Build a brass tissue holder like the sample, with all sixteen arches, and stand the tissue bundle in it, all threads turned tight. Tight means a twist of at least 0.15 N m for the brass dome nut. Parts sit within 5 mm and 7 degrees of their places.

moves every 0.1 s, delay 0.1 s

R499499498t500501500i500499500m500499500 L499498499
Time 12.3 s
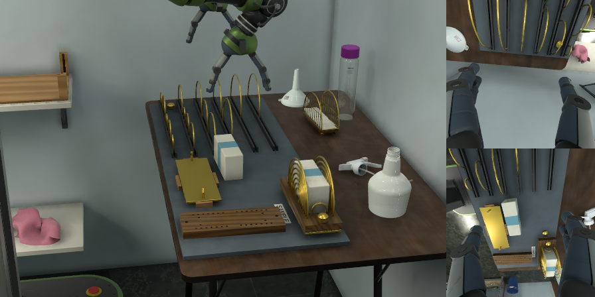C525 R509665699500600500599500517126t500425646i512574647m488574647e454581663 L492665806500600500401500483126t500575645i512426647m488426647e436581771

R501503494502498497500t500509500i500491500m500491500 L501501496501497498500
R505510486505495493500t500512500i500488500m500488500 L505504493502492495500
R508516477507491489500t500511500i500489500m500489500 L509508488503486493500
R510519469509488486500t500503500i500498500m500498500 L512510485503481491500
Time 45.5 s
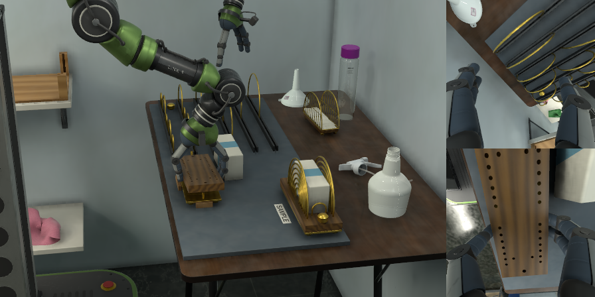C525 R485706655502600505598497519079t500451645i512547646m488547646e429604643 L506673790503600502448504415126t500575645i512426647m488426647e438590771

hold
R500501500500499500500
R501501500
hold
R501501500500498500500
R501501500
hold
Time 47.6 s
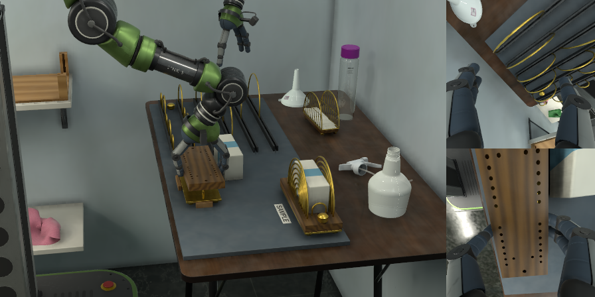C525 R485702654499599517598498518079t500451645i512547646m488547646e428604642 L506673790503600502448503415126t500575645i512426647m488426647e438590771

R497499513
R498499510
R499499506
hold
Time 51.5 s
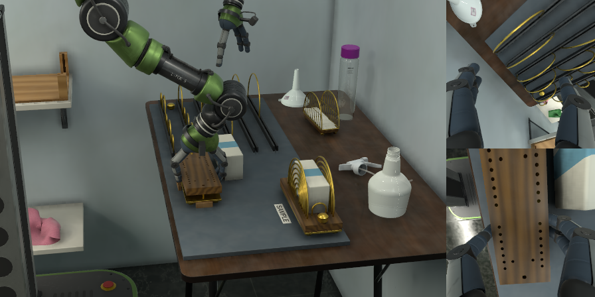C525 R484709658497597525599499517079t500451645i512547646m488547646e435603642 L506673790503600502448504415126t500575645i512426647m488426647e439589771

hold
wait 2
R499500500
R499501500501501500500
R499503500
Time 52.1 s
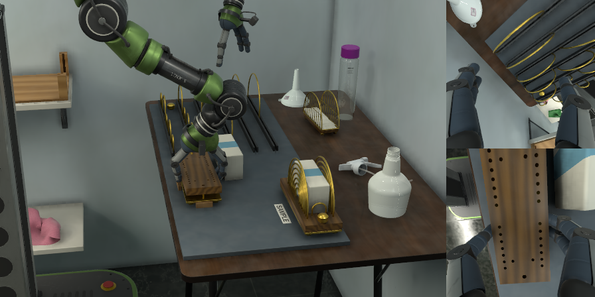C525 R484709658497597525599499517079t500451645i512547646m488547646e434603642 L506673790503600502448504415126t500575645i512426647m488426647e438590771

R499505500
R499507500
R499508500
R499509500500500500500
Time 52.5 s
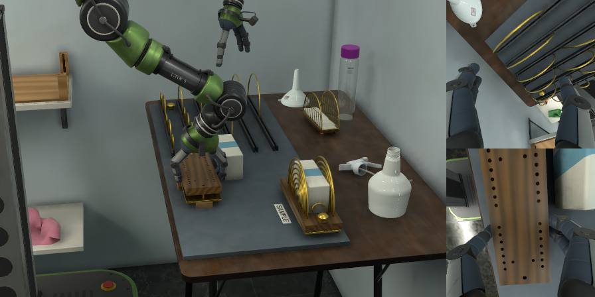C525 R484709658497597525599499516079t500451645i512547645m488547646e435602642 L506673790503600502448504415126t500575645i512426647m488426647e438590771

hold
Rt500527497i500480500
hold
hold
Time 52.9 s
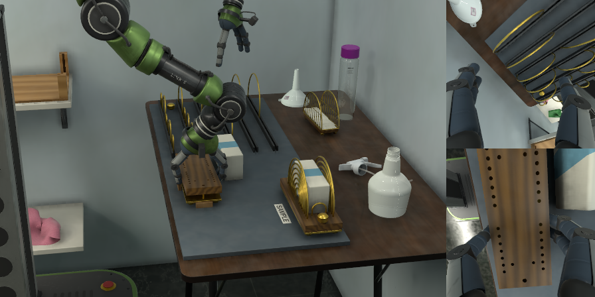C525 R484710658498597526599498516078t500451645i512546645m488545645e435602642 L506673790503600502448504415126t500575645i512426647m488426647e439589771

R499502500t500520499i500485500m500486500
R499498500t500507500i500495500m500495500
R499497500t500499500i500501500m500501500
Rt500498500i500502500m500502500
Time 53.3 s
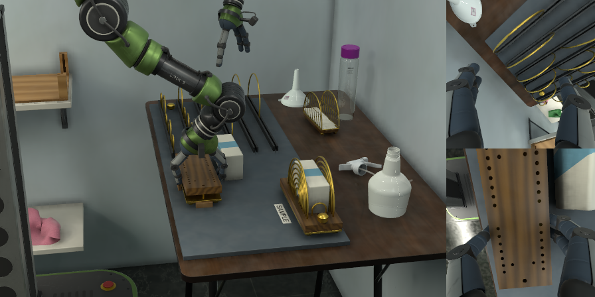C525 R484710658499597526599497516079t500450645i512547646m488545646e435603642 L506673790503600502448504415126t500575645i512426647m488426647e439589771

Rt500497500i500503500m500503500
R499497500499500500500t500497500i500504500m500504500
R499489498495500500500t500494500i500507500m500508500
R499480497491500499500
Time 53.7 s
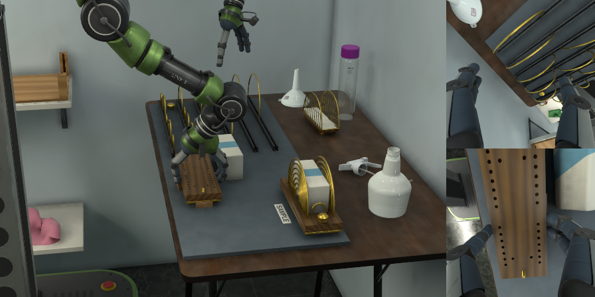C525 R485710659497597525599499516086t500446645i512550646m488549646e435603642 L506673790503600502448503415126t500575645i512426647m488426647e438590771

R499473495489500499500t500498500m500504500
R499472495489500499500t500501500i500501500m500501500
R498480496491500499500m500500501
hold
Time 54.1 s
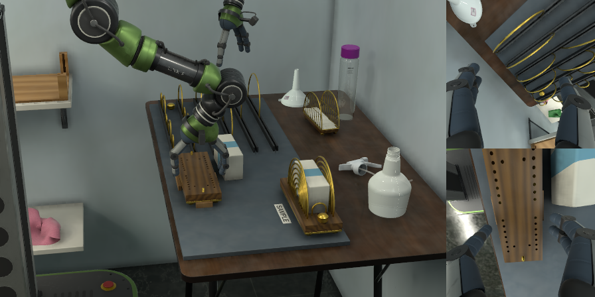C525 R485703657498599515599499516095t500443645i512555646m488555646e428604642 L506673790503600502448503415126t500575645i512426647m488426647e438590771

R499496499498500500500
hold
hold
hold
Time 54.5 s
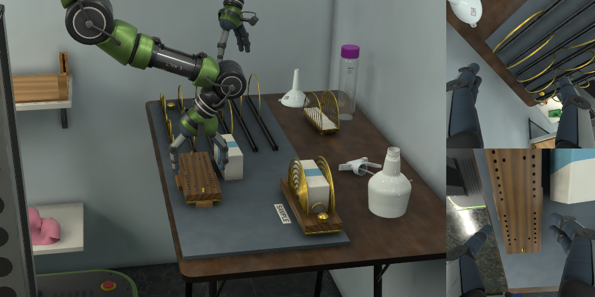C525 R484700657499599510599499516095t500443645i512555646m488555647e426605643 L506673790503600502448503415126t500575645i512426647m488426647e438590771

R498492494501506500500 L490499484502505498500t500492500i500509500m500509500
R496486488501512500500 L480500467504510497500t500488500i500512500m500512500
R495483484501515499500 L469501449507514494500t500489500i500511500m500511500
R494484484501515496500 L464499440508516491500t500489500i500511500m500511500
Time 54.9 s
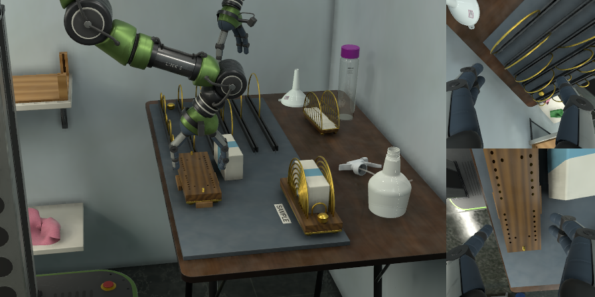C525 R485698655499599511599500511095t500443645i512555646m488555647e425605642 L504674787505600504444505417117t500568646i512434647m488434647e434593767

R495485485501514494500 L460499436508518490500t500489500i500511500m500511500
R495485486501514493500 L460499435507520492500t500489500i500511500m500511500
R496485487501514494500 L461500436506521494500t500489500i500511500m500511500
R497486488501514495500 L462501436505521496500t500489500i500511500m500511500
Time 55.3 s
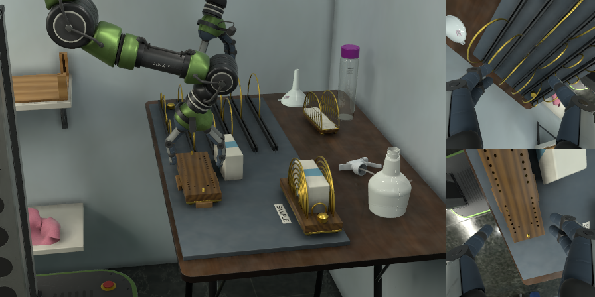C525 R483693650506599512600494495095t500443645i512555646m488555647e416606640 L493674766515598511430519431090t500554646i512447647m488447647e413603754

R497486488501514495500 L462501436505521496500t500489500i500511500m500511500
R496486488501514495500 L462501436504521496500t500489500i500511500m500511500
R496485487501514496500 L461501436504521494500t500489500i500512500m500512500
R495485487501514496500 L461501436503521493500t500488500i500512500m500512500
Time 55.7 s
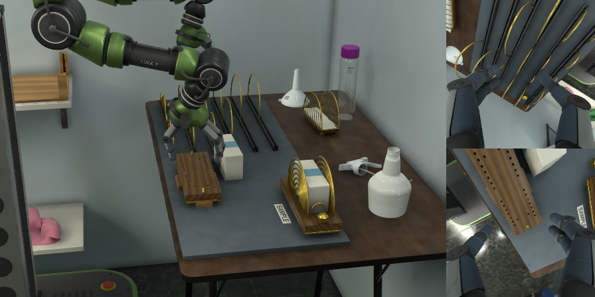C525 R483689646514598512597489479095t500443645i512555646m488555647e409607640 L482674745523597513417526450064t500541646i512460647m488460647e398606748

R496485487501514496500 L460501437503521492500t500488500i500512500m500512500
R496486488502514496500 L462500438502520492500t500487500i500513500m500513500
R496486488502514496500 L466500445502518493500t500487500i500513500m500513500
R496486488502515497500 L472500455501515494500t500492497i500506498m500506498
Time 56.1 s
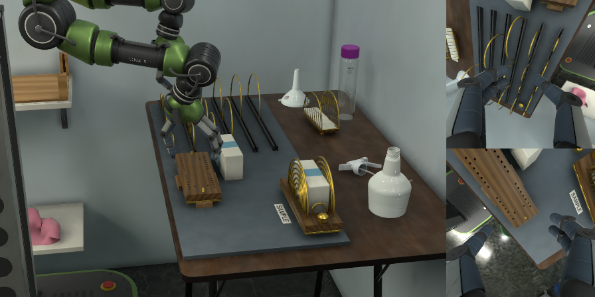C525 R482684642520597511592485464095t500443645i512555646m488555647e404607640 L471674724533594511411535472036t500527646i512474647m488474647e386607750

R496486487501515497500 L481501471500510496500t500496499i500503499m500503499
R496485488501515497500 L490500485t500493498i500505499m500505499
R496485488501514497500 Lt500486495i500512497m500512497
R496485488502514497500 Lt500499500i500501500m500501500
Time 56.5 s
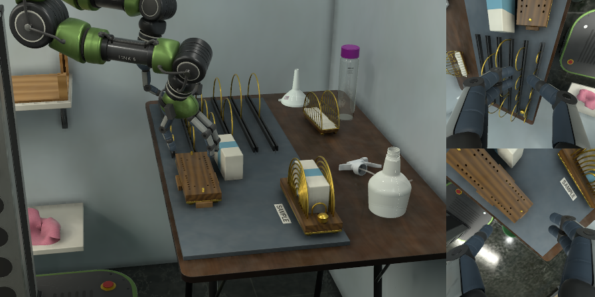C525 R481679638525596509584483449095t500443645i512555646m488555647e399606642 L464674712540591507410540485019t500518644i512482646m488482646e383606752

R496486487502514497500 L499500500t500505502i500498501m500498501
R496486488502515497500 Li500495502m500495502
R496486488502515497500
R496485488502515497500
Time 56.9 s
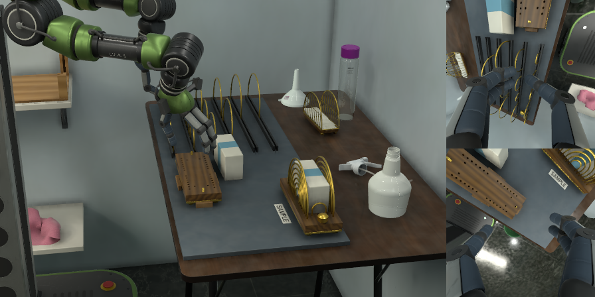C525 R480675633529595507574482435095t500443645i512555646m488555647e395606643 L464674712540591507410540485015t500517645i512484646m488484646e383606752

R496485487503515497500
R496485488503515497500
R496485487503515497500
R496486488503514498500
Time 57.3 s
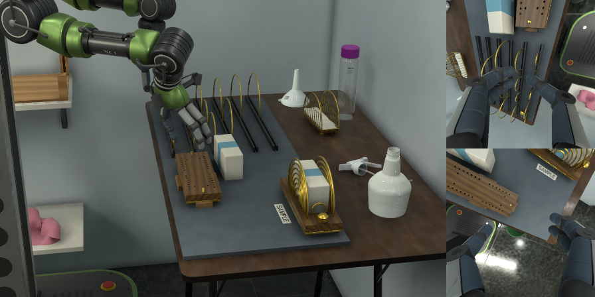C525 R479670629533594504561482423095t500443645i512555646m488555647e392605646 L464674712540591507410540485017t500518645i512483646m488483646e383606752

R496486488503514498500
R496486488503514498500
R496485488503514498500
R497485488503514498500
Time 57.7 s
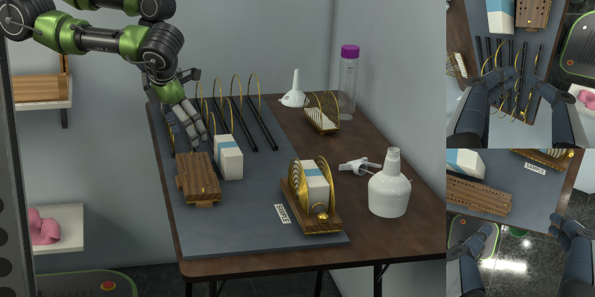C525 R479666625536593502548484414095t500443645i512555646m488555647e391605648 L464674712540591507410540485017t500518645i512483646m488483646e383606752

R497485488503514498500
R496486487503514498500
R496486487504514498500
R496486487504514498500
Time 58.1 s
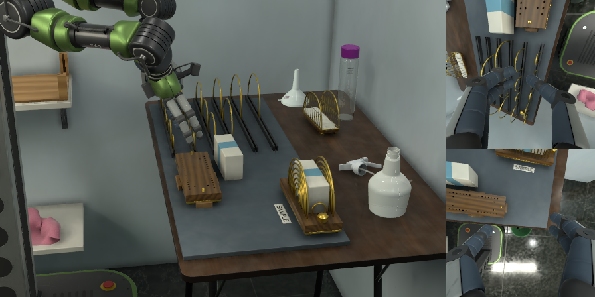C525 R478661621538593500533486407095t500443645i512555646m488555647e390604651 L464674712540591507410540485017t500518645i512483646m488483646e383606752

R497485488504513498500
R496486488504513499500
R496485488504513499500
R496485487504513499500
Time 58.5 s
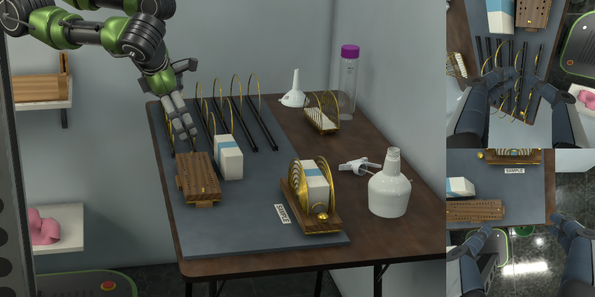C525 R477656617539592498518490402095t500443645i512555646m488555647e390604653 L464674712540591507410540485017t500518645i512483646m488483646e383606752

R496485487504513499500
R497485487505513499500
R496481484506516498500
R495477480507519498500
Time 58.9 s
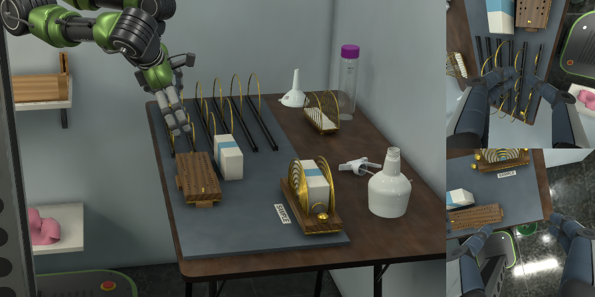C525 R476652613539592497504495400095t500443645i512555646m488555647e391604654 L464674712540591507410540485017t500518645i512483646m488483646e383606752

R494473477508521498500
R494472475508521499500
R494471475508520499500
R494471475508520499500
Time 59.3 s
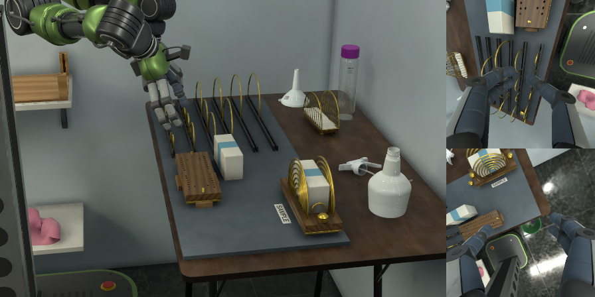C525 R475644606540591496482504402095t500443645i512555646m488555647e394604655 L464674712540591507410540485017t500518645i512483646m488483646e383606752

R494471475508519499500
R494471475507519500500
R494471474506518501500
R493472475506517501500
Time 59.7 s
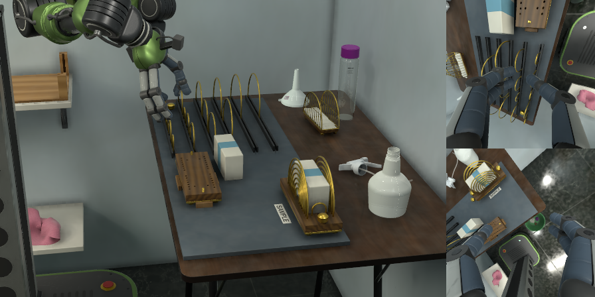C525 R474634597540592496461513409095t500443645i512555646m488555647e398605653 L464674712540591507410540485017t500518645i512483646m488483646e383606752

R494471475506516502500
R494472475505516502500
R494471475505516503500
R494471475504517503500
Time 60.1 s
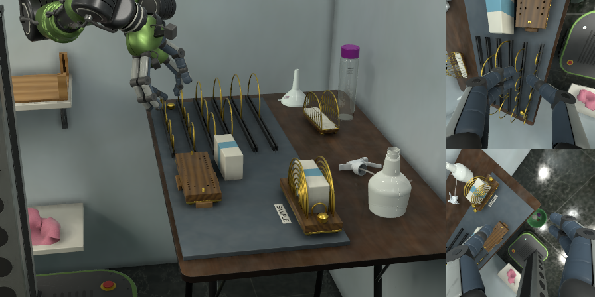C525 R472625589537593495444518419095t500443645i512555646m488555647e403606648 L464674712540591507410540485017t500518645i512483646m488483646e383606752

R494471475503518503500
R494471476502520501500
R495474479501519500500
R495479484500517499500
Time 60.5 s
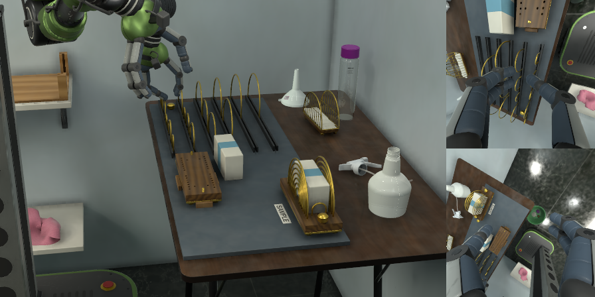C525 R471616580533594491429518432095t500443645i512555646m488555647e406607642 L464674712540591507410540485017t500518645i512483646m488483646e383606752

R497486490499511499500
hold
hold
R498499500
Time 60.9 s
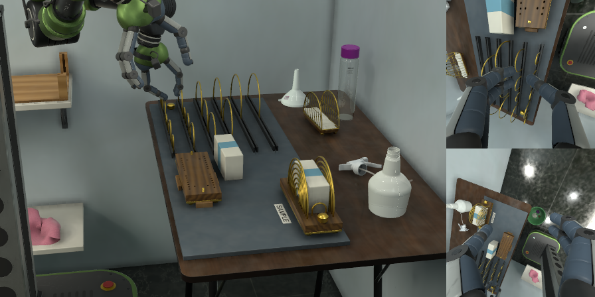C525 R470611576532594487420519444095t500443645i512555646m488555647e407607640 L464674712540591507410540485017t500518645i512483646m488483646e383606752

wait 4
L499500501
hold
hold
R499501501 L499502501
R499507501e500508501 L499508501e500508500
R499517501e500517501 L499517501e500517500
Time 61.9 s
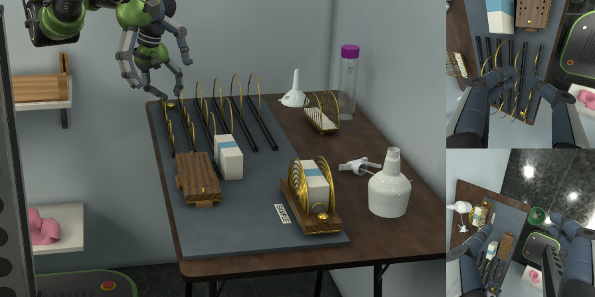C525 R470611576532594486419519444095t500443645i512555646m488555647e407607640 L464675712540591507410540485017t500518645i512483646m488483646e383606752

R498526501e499525502 L499526501e501525500
R499532501e499528503 L500532501e501528499
R499531501e499528502 L500532501e501528499
R499529500e499528501 L499530501e501528500
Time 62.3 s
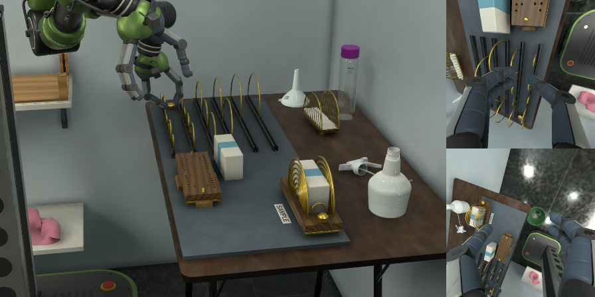C525 R470618576532594486419519444095t500443645i512555646m488555647e407613641 L464682712540592507410540485017t500518645i512483646m488483646e383613752

R499527500e500528500 L499527500e500528500
R499523500e501528498 L499523500e500528500
R499515501e502523496 L499515500e500523500
hold
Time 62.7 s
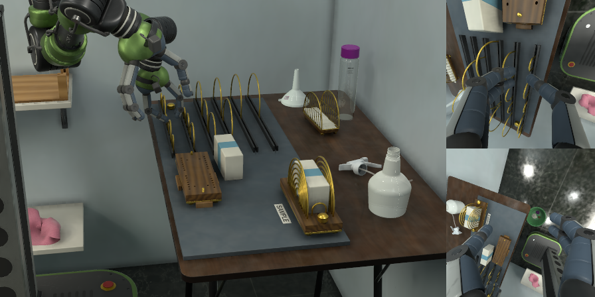C525 R470628576532594486419519444095t500443645i512555646m488555647e407622641 L464691712540592507410540485017t500518645i512483646m488483646e383622752

hold
hold
hold
L500509500
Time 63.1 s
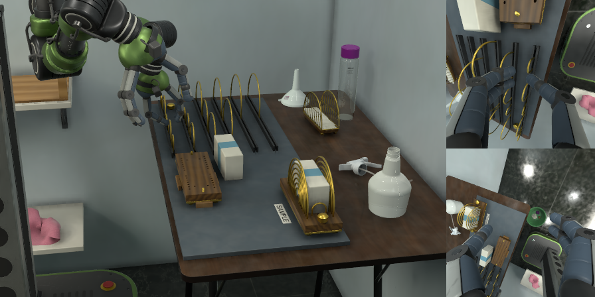C525 R470629576532594486419519444095t500443645i512555646m488555647e407626640 L464693712540592507410540485017t500518645i512483646m488483646e383625752

L501517499
L500521499
L500520500
hold
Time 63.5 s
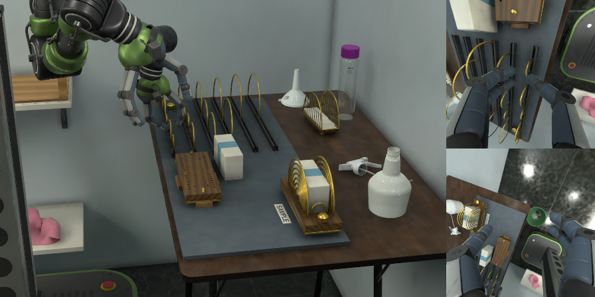C525 R470630576532594486419519444095t500443645i512555646m488555647e407626640 L464697711540592507410540485017t500518645i512483646m488483646e383625752

L499507501
hold
hold
hold
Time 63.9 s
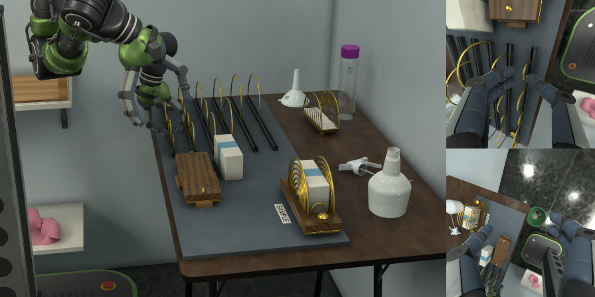C525 R470630576532594486419519444095t500443645i512555646m488555647e407626640 L464701711540591507410540485017t500518645i512483646m488483646e384625752

L500506500
L501513501
L501517501
L500518501
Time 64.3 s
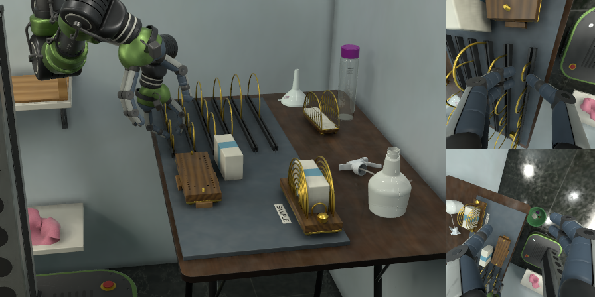C525 R470630576532594486419519444095t500443645i512555646m488555647e407626640 L465703711540591507410540485017t500518645i512483646m488483646e384625751

L500513501
hold
hold
L499500500
